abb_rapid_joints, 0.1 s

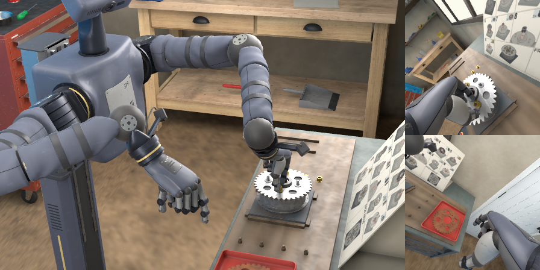R joints 119 81 -101 127 77 -76 48, 459 -323 1102, 0 0 -100, 100 0 0, 56, tips 15 -1 125, 15 95 126, 6 44 74, -10 40 65, -22 39 59. L joints 102 -1 -114 71 94 -105 153, 551 39 973, 0 0 -100, -6 -100 0, 9, tips 15 -30 124, 15 -63 125, 6 -43 74, -10 -40 66, -21 -39 60. Torso joints 698. Base. Camera 939 -1207 1826, -38 79 -48, 91 42 -4
T_ROB_R: MoveAbsJ [119.4,80.8,-101.1,127.1,77.4,-75.9,48.0], vmax, fine, tool0;
T_ROB_R: g_MoveTo 55.9;
T_ROB_R: Set_thumb [15.2,-1.4,124.6];
T_ROB_R: Set_index [14.7,95.2,125.6];
T_ROB_R: Set_middle [6.3,43.9,73.8];
T_ROB_R: Set_ring [-9.9,39.8,65.5];
T_ROB_R: Set_little [-21.7,38.7,59.1];
T_ROB_L: MoveAbsJ [101.9,-1.1,-113.8,71.1,93.5,-105.3,153.4], vmax, fine, tool0;
T_ROB_L: g_MoveTo 8.7;
T_ROB_L: Set_thumb [14.7,-29.7,124.0];
T_ROB_L: Set_index [15.3,-63.4,125.0];
T_ROB_L: Set_middle [5.9,-43.4,73.9];
T_ROB_L: Set_ring [-9.9,-40.2,66.2];
T_ROB_L: Set_little [-21.5,-38.9,59.8];
Set_torso [697.6];
Set_base [0.0,0.0,0.0];

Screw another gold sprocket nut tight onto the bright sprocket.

T_ROB_R: g_MoveTo 56.2;
T_ROB_R: Set_index [14.8,95.6,125.6];
T_ROB_R: Set_middle [6.4,43.6,73.1];
T_ROB_R: Set_ring [-9.9,39.9,65.6];
T_ROB_R: Set_little [-21.2,38.4,58.6];
T_ROB_L: MoveAbsJ [101.8,-1.0,-113.8,71.2,93.4,-105.1,153.3], vmax, fine, tool0;
T_ROB_L: Set_thumb [14.7,-31.6,124.1];
T_ROB_L: Set_index [14.9,-62.7,125.0];
T_ROB_L: Set_middle [5.7,-43.6,74.0];
T_ROB_L: Set_ring [-10.0,-40.5,65.7];
T_ROB_L: Set_little [-21.2,-38.9,59.9];
Set_base [0.0,-0.2,0.0];
